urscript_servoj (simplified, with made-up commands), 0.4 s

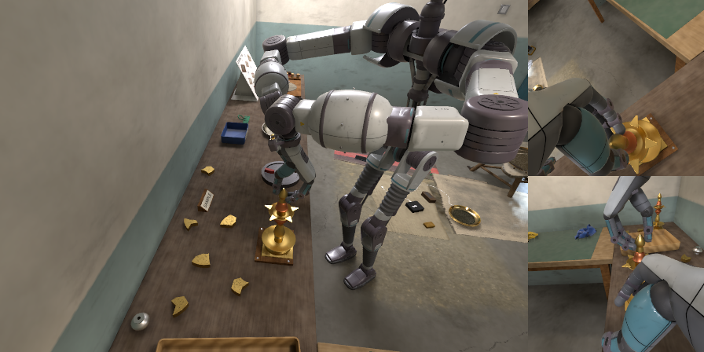R joints 83 45 -91 109 97 -36 18, 545 48 222, -43 40 -81, 69 73 -1, 29, tips 21 24 153, 22 92 155, 9 54 93. L joints 100 40 -98 92 94 -96 -163, 696 197 258, 30 -23 -93, 75 -54 37, 23, tips 22 -33 153, 34 -76 154, 9 -77 155. Torso joints 550. Base. Camera 1062 763 839, -36 -70 -61, -90 43 4
right: servoj([1.4443, 0.7781, -1.5868, 1.9090, 1.7014, -0.6241, 0.3181])
right: rq_move(193)
right: set_thumb([0.021, 0.024, 0.153])
right: set_index([0.022, 0.092, 0.155])
right: set_middle([0.009, 0.054, 0.093])
left: servoj([1.7518, 0.6962, -1.7058, 1.6103, 1.6367, -1.6759, -2.8522])
left: rq_move(206)
left: set_thumb([0.022, -0.033, 0.153])
left: set_index([0.034, -0.076, 0.154])
left: set_middle([0.009, -0.077, 0.155])
set_torso([0.550])
set_base([0.000, 0.000, 0.0000])

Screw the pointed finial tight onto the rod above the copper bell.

right: set_thumb([0.022, 0.023, 0.153])
left: servoj([1.7346, 0.6913, -1.6807, 1.5931, 1.6755, -1.6663, -2.6249])
left: rq_move(196)
left: set_thumb([0.022, -0.030, 0.153])
left: set_index([0.034, -0.079, 0.154])
left: set_middle([0.009, -0.080, 0.155])
set_base([0.000, 0.000, 0.0003])
